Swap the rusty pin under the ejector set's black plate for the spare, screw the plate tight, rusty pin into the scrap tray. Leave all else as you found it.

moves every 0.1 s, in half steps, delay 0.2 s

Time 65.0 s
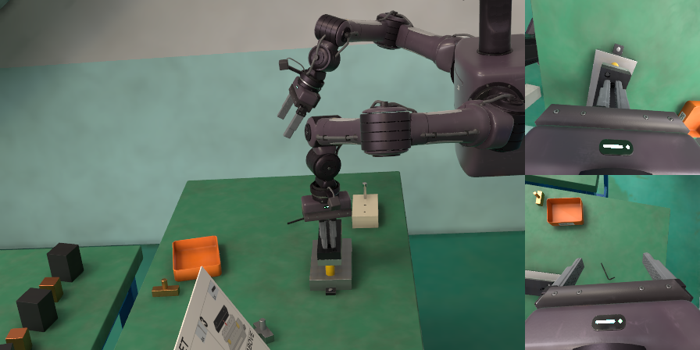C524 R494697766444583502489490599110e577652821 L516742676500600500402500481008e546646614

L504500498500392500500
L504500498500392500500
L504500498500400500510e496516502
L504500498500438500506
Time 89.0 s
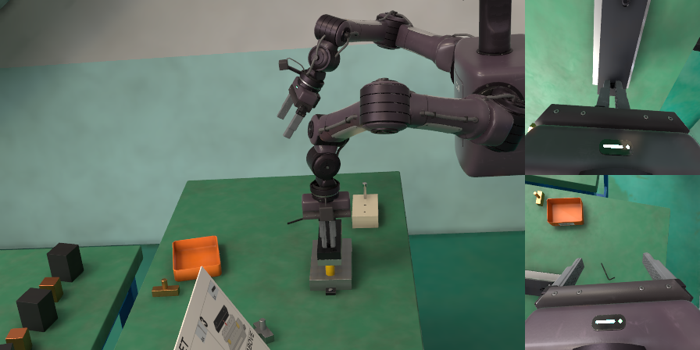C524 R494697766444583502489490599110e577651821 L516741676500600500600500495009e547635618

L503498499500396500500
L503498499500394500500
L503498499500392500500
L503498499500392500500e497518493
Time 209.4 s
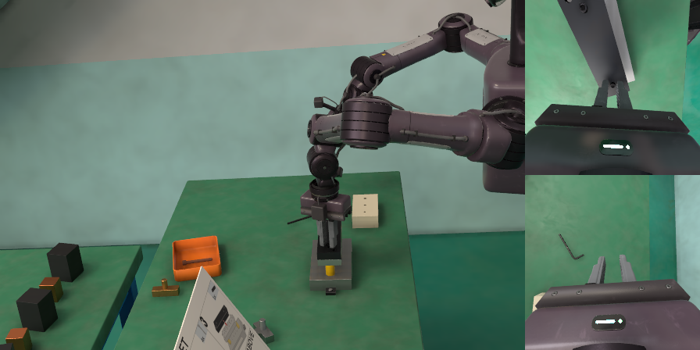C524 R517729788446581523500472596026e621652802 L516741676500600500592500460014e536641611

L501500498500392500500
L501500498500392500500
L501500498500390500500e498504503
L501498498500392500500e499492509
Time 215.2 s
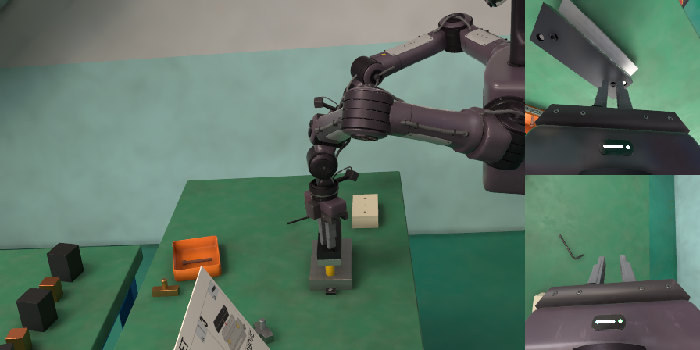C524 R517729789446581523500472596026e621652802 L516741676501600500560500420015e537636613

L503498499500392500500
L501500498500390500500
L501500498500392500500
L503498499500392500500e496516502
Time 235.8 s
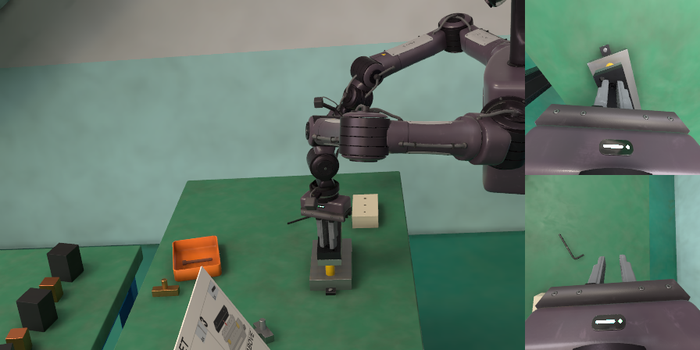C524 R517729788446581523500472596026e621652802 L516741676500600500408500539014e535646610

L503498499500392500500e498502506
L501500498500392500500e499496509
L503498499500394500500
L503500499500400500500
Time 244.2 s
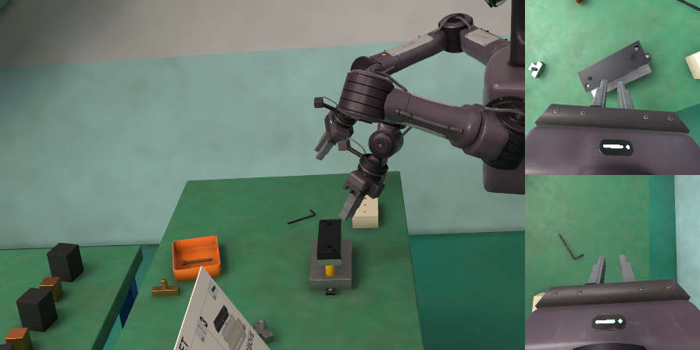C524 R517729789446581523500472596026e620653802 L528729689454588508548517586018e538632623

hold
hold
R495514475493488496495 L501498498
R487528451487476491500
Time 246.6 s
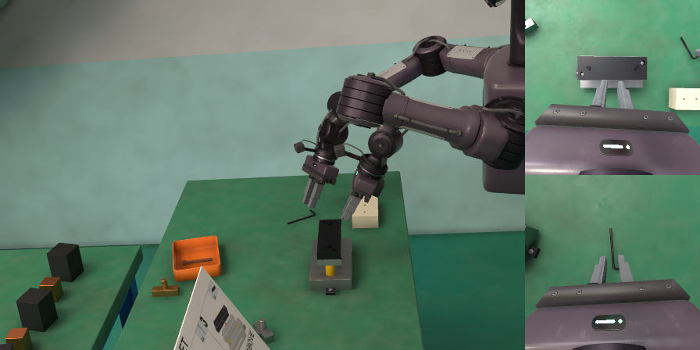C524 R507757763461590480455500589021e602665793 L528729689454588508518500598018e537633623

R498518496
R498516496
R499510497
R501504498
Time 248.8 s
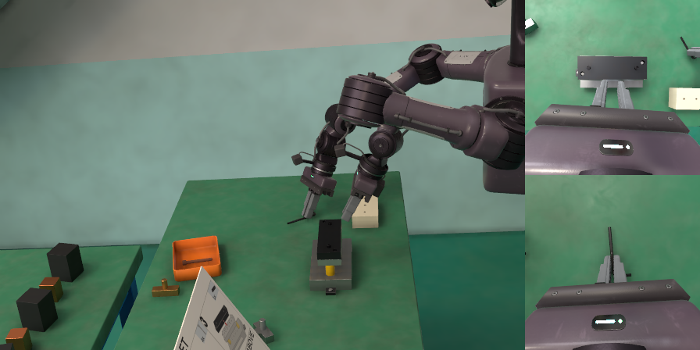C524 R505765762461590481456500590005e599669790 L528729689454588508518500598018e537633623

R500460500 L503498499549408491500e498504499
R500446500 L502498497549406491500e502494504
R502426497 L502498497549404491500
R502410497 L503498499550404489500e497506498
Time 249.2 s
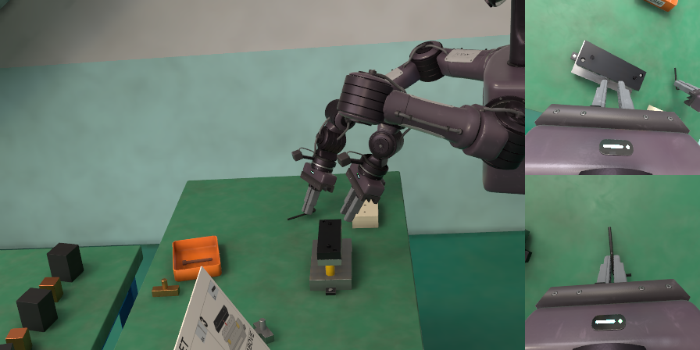C524 R505760763461590481456500590005e600667791 L528729689454588509470475592018e538632623

R502402497 L501498498550406489500e503492502
R502404494499502502500 L501498498549406491500
R504418483496506502500 L504500498549406491500e495514497
R507438471492512502500e506476502 L501500498547412490508e502496497
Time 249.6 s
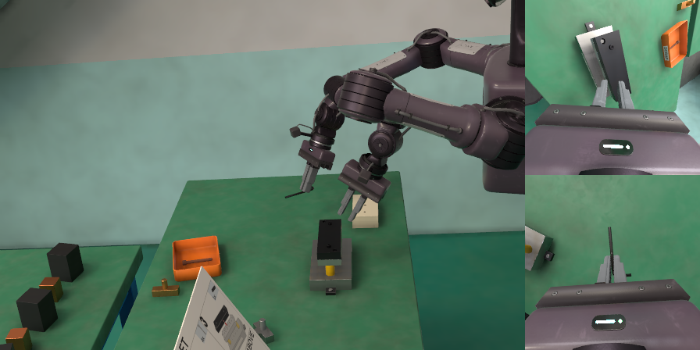C524 R505739762461590481456500590005e604656794 L528729689454588508415453524018e538631624

R508458455488518504500 L495494497532442487500
R510476444487524506500 L492488495518476483500
R513488437484528506500 L487486491515490477500e506510432
R511490431481528507500 L481482492517490473500e508512424
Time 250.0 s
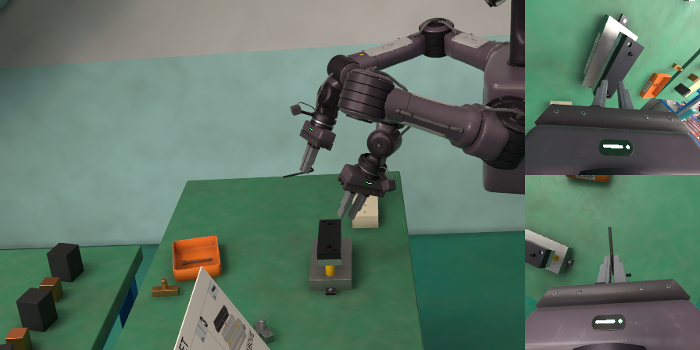C524 R506727756457588479464504593005e606653795 L527729689456589509414461466021e538631622

R511492431480528506500 L479480491518490471500e510518430
R514492435480528506500 L481480492517490470500
R514490435478528507500 L481480492517488470500
R514492435478526507500 L483480494515488469500
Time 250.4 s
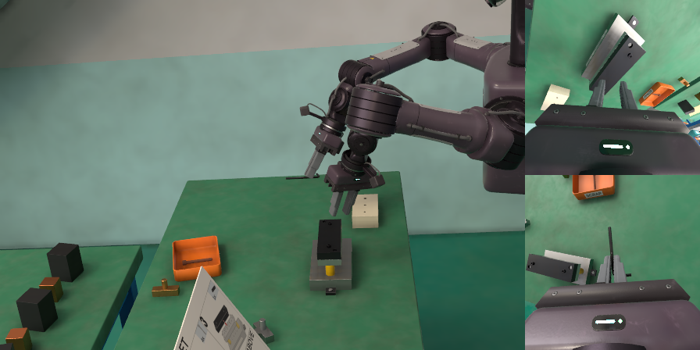C524 R508725742448583478485517598005e607656796 L523725687473595518412484455026e540633606

R513492432478526505500 L483478494513490468500
R513490432477526506500 L481478492513488468500
R514492435477524506500 L481480492511488469500
R514490435477524506500 L481478492509488468500
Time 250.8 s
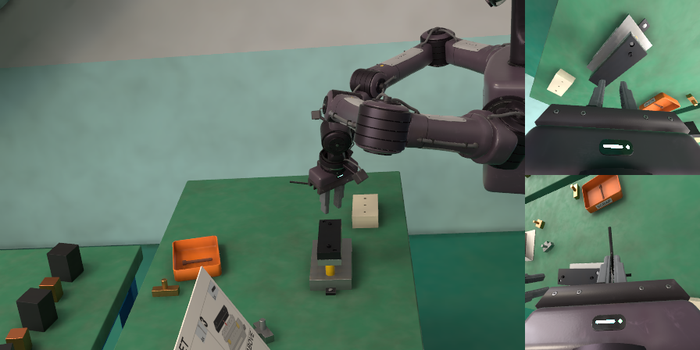C524 R511723727440576477505533594005e606660796 L519721686494596528416510447026e543637596

R514492435475524505500 L483476494509488468500
R514492435475524505500e474518478 L483478494507490467500
R514490435474524507500e474518478 L483478494507490467500
R514490435472522506500 L483476494506490468500
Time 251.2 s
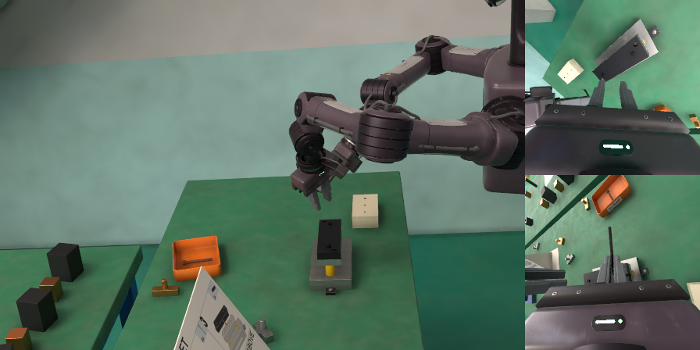C524 R513722712432569475520550584005e602665793 L514716684515592536427535441026e543640595

R514490435472520506500 L485480493504492472500
R515490436472520506500 L491484496502494478500
R515490436472520506500 L496490500502496489500
R515490436472520506500
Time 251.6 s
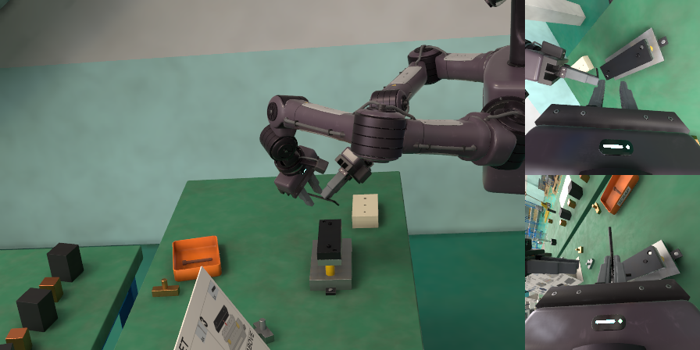C524 R516720698425561474531567567005e596670787 L510711682534584542442554439026e540641599

R513492447478516505500 L504498500500500500500
R512492460483512504500e482516476
R508494481489508502500
R505498496
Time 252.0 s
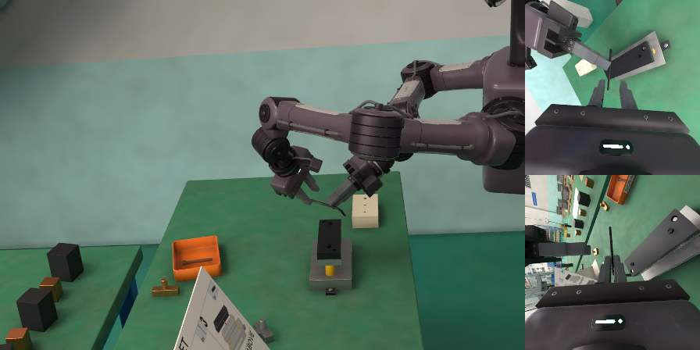C524 R519718684419553475537580548005e591678780 L509710682538582544446558438026e540641600

hold
hold
hold
hold
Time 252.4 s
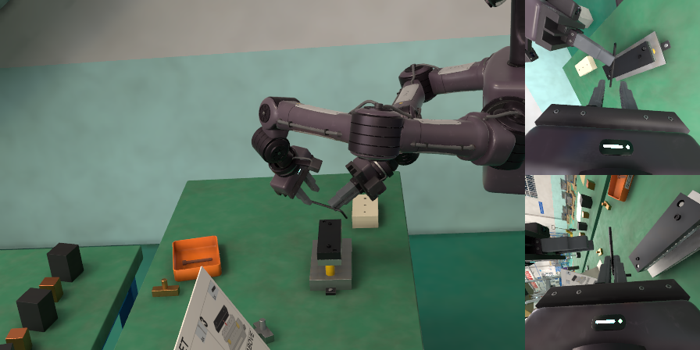C524 R519718681418551475538582542005e590679778 L509710682538582543446557438026e540641600

R500500500
hold
hold
hold
L514516511500502500500
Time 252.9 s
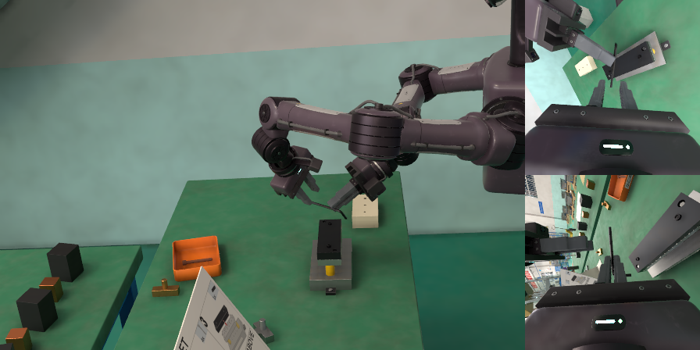C524 R519718681418551475538582542005e590679778 L509710682538582543446557438026e540641600

L522534521500504500500e491512513
L520536520e491512513
L517528518501502503500
L516524515
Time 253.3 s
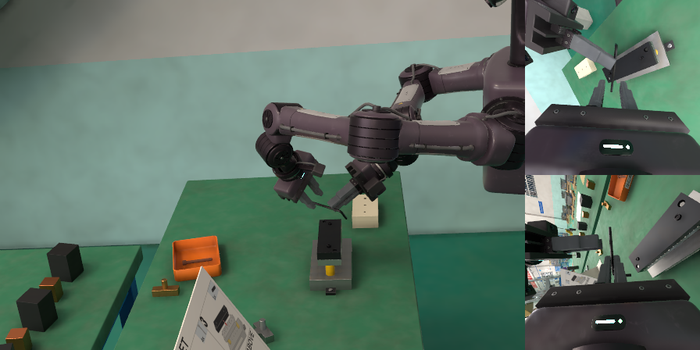C524 R519718681418551475538582542005e590679778 L511715685539582543445558439026e539642601

L514520511500500500500
L508510505
L505502503
hold
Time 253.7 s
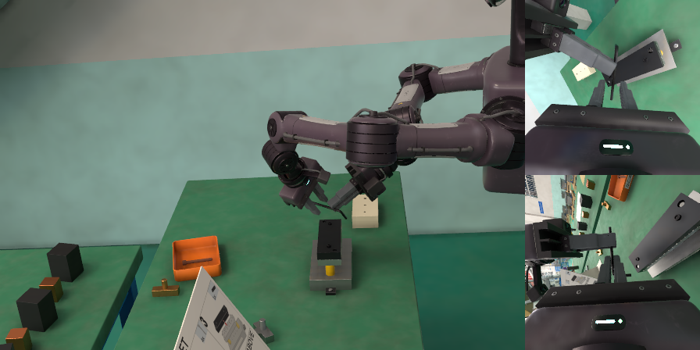C524 R519718681418551475538582543005e590678778 L514720688538582543444557440026e538645602

L504498500500500500473
hold
hold
L502498501
hold
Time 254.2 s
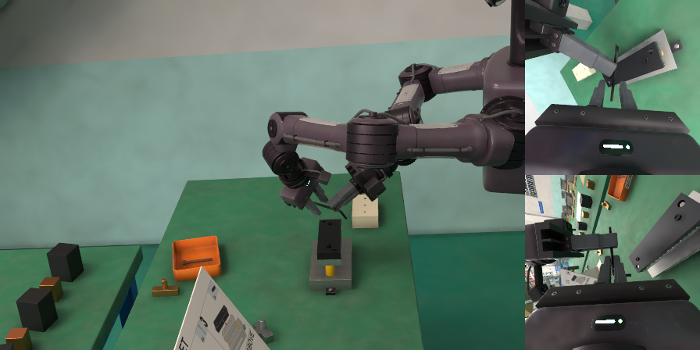C524 R519718681418551475538582542005e590678778 L514721688538582543445557440018e538646602

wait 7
R504498500500500500516
hold
hold
hold
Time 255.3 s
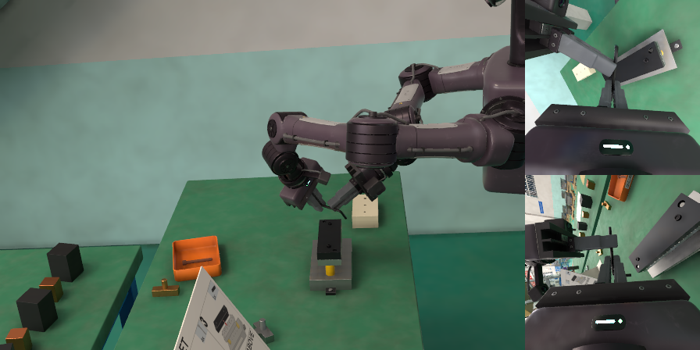C524 R519718681418551475538582543005e590678778 L514721688538582543444557440004e538646602

R502498501 L503498502
hold
R516490505
R540476512
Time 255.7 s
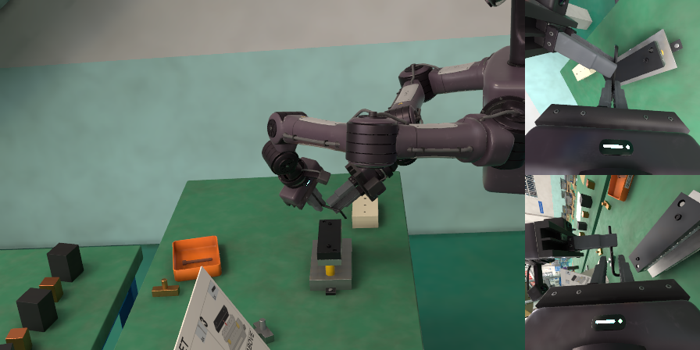C524 R519718681418551475538582543021e590679778 L513720688538582543445557440004e538646602

R554466516
R557464518
R545474515
R522486507
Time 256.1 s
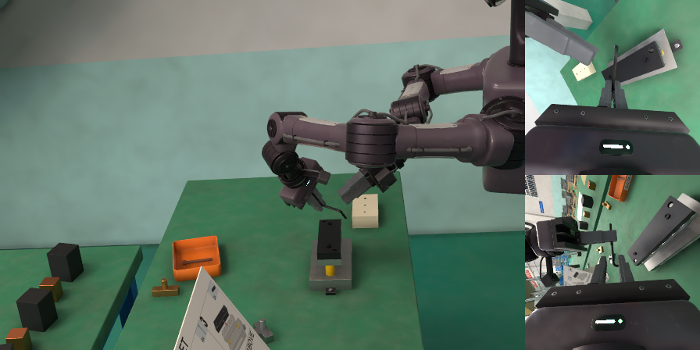C524 R529712684418551475538582542021e593681781 L514720688538582543445557440004e538646602

hold
hold
hold
R503504528507498497500 L501502503496504507500
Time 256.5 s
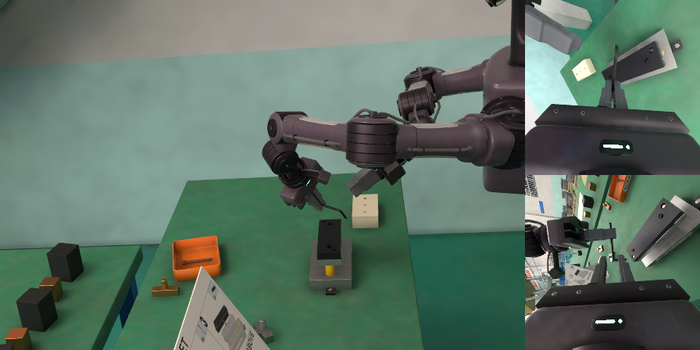C524 R531710685418551475538582543021e593682781 L513721688538582543445557440004e538646602

R502510559514496493500 L496506507489508514500
R502514585521494490500e539468547 L492508512484510518500
R503520602526494489500 L492510512481510521500
R502520606528492487500 L491512511479512525500
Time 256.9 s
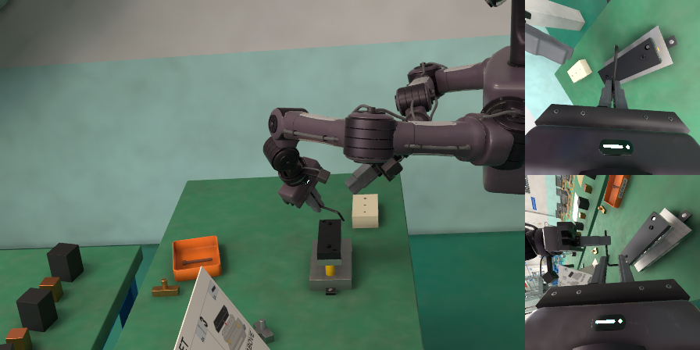C524 R531712693420556477540577549021e596681785 L512722689534586537439550439004e537644605

R501518605528492487500 L489512510479512525500
R501520605528494487500 L487512508479512525500
R501520605528494487500 L488512507480512523500e501476558
R500520607528494487500 L489510510480512523500
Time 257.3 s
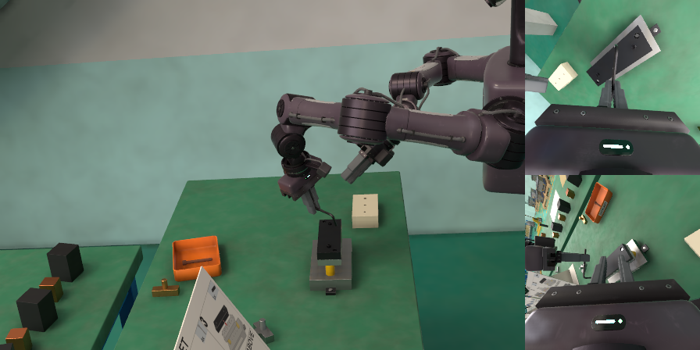C524 R531717717427567486543561567021e608674796 L509725691520596520426528439004e536639615

R502520606528492487500 L489512510481512521500
R502518606529492485500 L492518505485510519500
R500518607528494487500 L494520501489506514500
R499518604528494487500e525486509 L499522497493504507500
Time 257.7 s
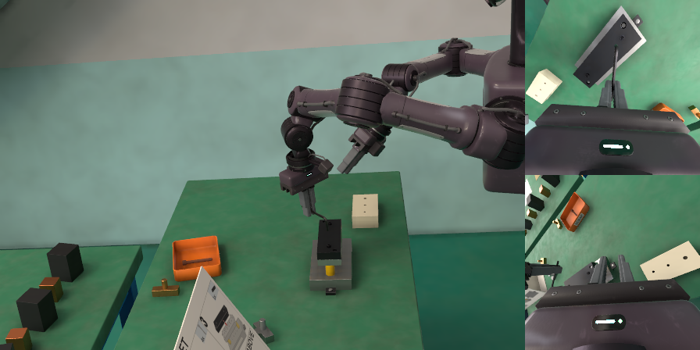C524 R531722742435576497544540580021e620670802 L506728694505600504418507444004e537635626

R499518604528494487500e521484509 L502520497498502503500
R499516604528494487500 L503512495
R503516602528494487500
R501512587524494489500
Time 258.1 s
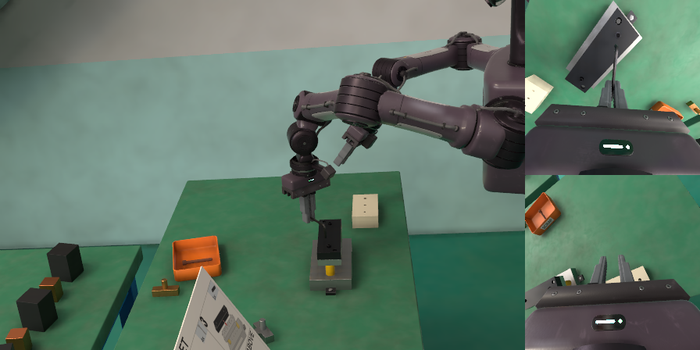C524 R530726766443581511543518589021e627667805 L506733694500600499416500446004e536636630

R501510568517496492500
R502504534510498495500
hold
hold
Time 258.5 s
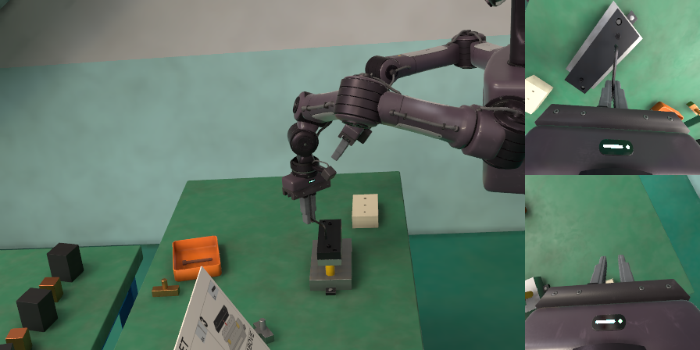C524 R530729784449583522540501592021e630666806 L506733694500600500416500446004e536636630

R500498496
hold
L501498498
L499498497
R500498496 L500498496
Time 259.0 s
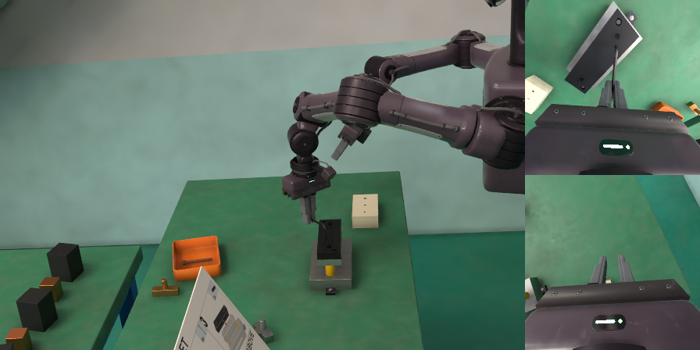C524 R530729784449583523540499592021e629666805 L506733693500600500416500446004e536636630

hold
hold
hold
L504502491
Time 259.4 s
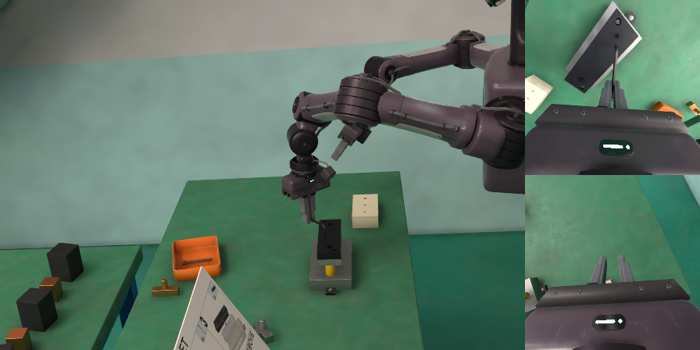C524 R529729784449583523540500592021e629666805 L506733693500600500416500446004e536636630

L507506485
L508508484
L510506485
L507506490
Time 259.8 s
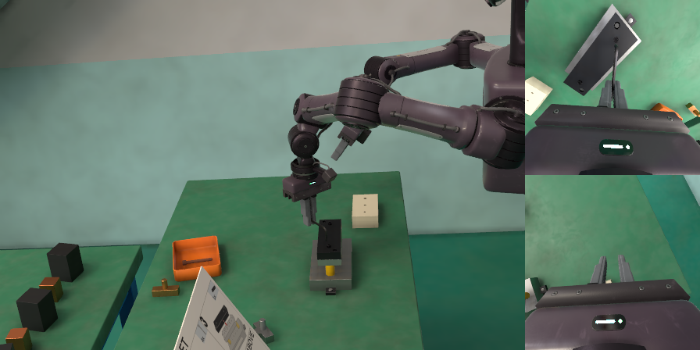C524 R529729784449583522540500592021e629666805 L506734692500600500416500446004e536636628

L504506493
L503504495
L502502497
hold
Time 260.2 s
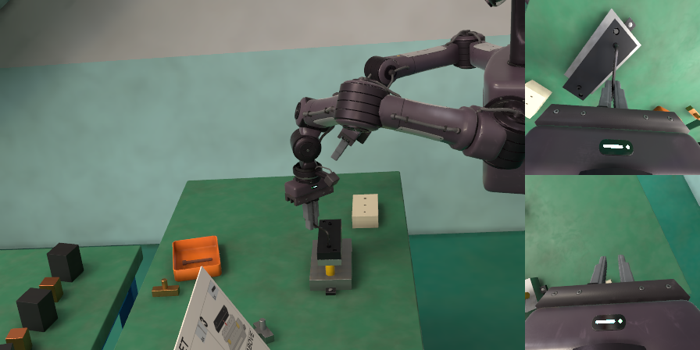C524 R529729784449583523540500592021e629666805 L507735690500600500416500446004e536637627

hold
L501500498
hold
L499500497
L499500497
hold
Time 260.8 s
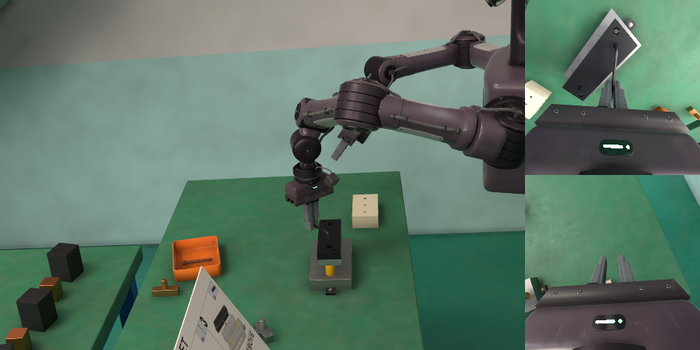C524 R529729784449583523540500592021e629666805 L507736690500600499416500446004e536637627

L502502497
hold
L504500498
hold
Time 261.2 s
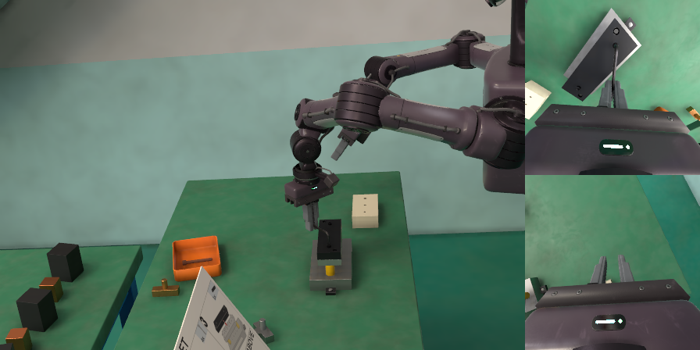C524 R529729784449583523540500592021e629666805 L507736690500600500416500446004e536637627

L503500499
hold
L500500500
L499500497
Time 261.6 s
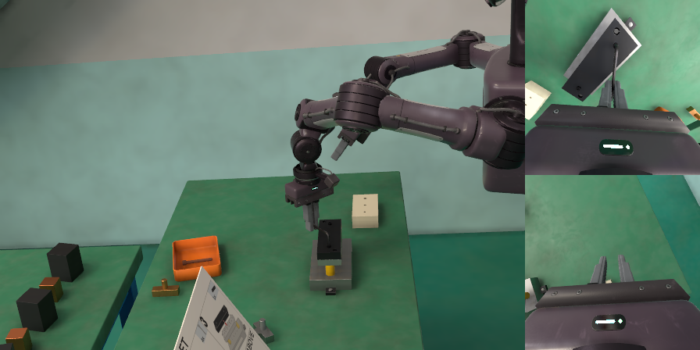C524 R529729784449583523540500592021e629666805 L507736690500600499416500446004e536637627

L498500496
L499500497
L502500497
hold
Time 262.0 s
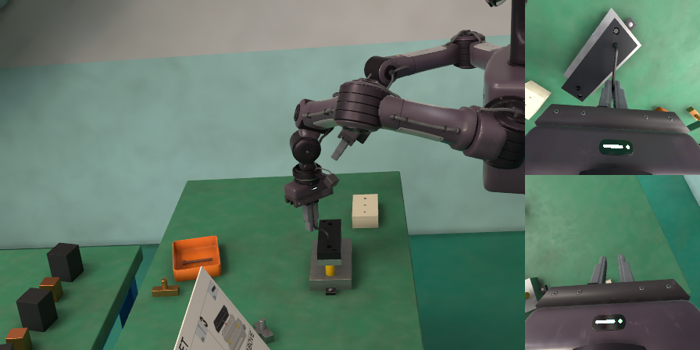C524 R529729784449583523540500592021e629666805 L507736690500600499416500446004e536637627

hold
L511500502502516501500
L520500506502532501500
L523500505500536500500e504490512
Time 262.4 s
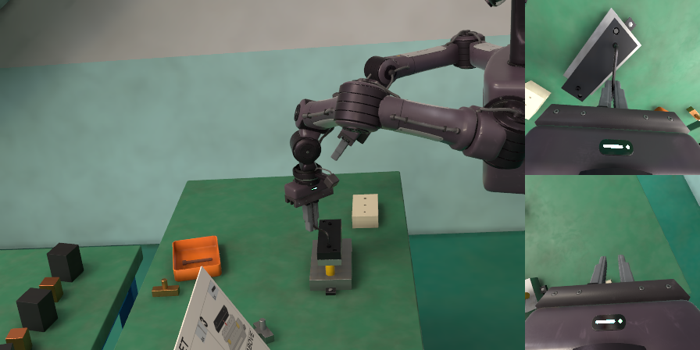C524 R529729784449583522540500592021e629666805 L507736690500600500415500447004e536637627

L524502504501534498500e505488515
L525500502501536498500e502494511
L528502501498538499500e502496511
L529502500498536499500e503494509
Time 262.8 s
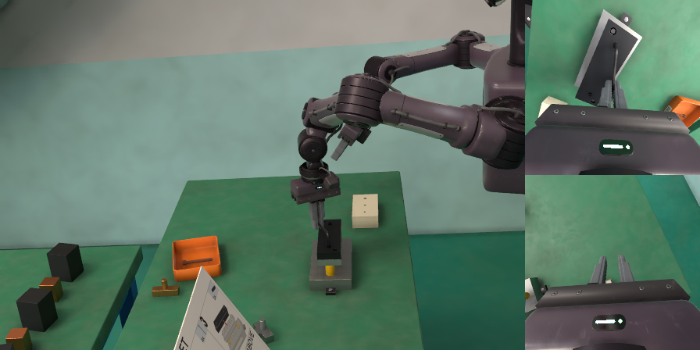C524 R529729784449583522540500592021e629666805 L511736692499600500404500471004e537635628

L527500499499534497500e503494507
L521500497499522497500
hold
hold
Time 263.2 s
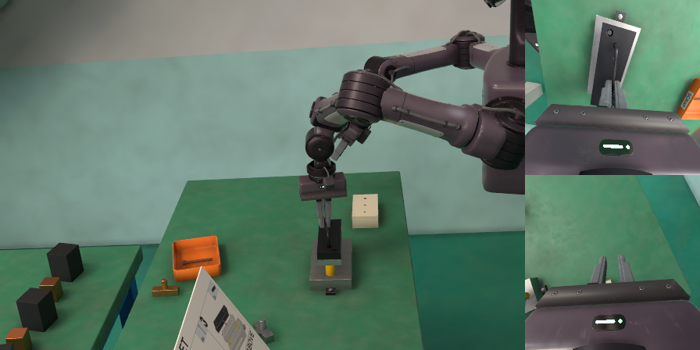C524 R529729784449583522540500592021e629667805 L516736693499600500400499496004e537633628

hold
L517502496498516499500
L525502495498530499500
L529500492499534497500
L530502491499536497500
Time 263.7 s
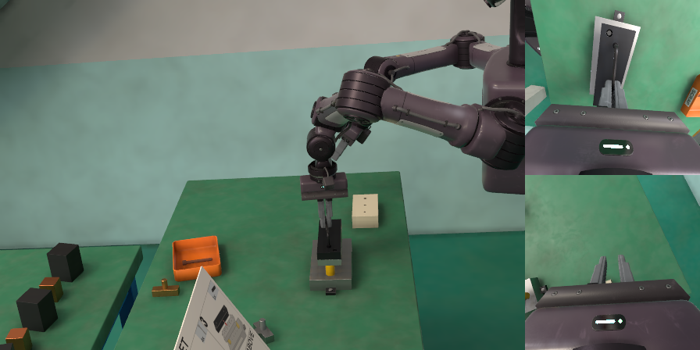C524 R529729784449583523540500592021e629666805 L517736693499600500400499502004e538632628

L529502488498536499500
L530502486498536499500e496508495
L530502484498534496500
L530502484498534496500
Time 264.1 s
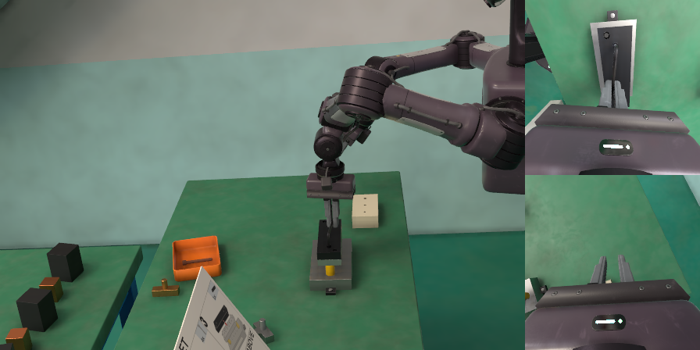C524 R529729784449583522540500592021e629666805 L521736692499600501404498528004e538630627

L529502481498536496500
L529502478497536498500
L528502475497534498500
L526502474497534498500e498504492
